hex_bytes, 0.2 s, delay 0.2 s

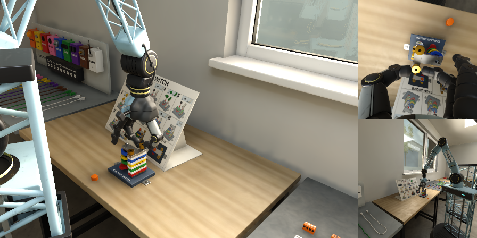R -107 517 887, 0 100 0, -80 0 59, 22, tips 0 -25 159, 30 95 176, 0 20 160, -30 95 176. Camera 636, 1 43 90, 100 -3 0

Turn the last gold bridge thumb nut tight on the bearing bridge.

8097FC802802804339DA780080080080087B7AC8008008008008817AA
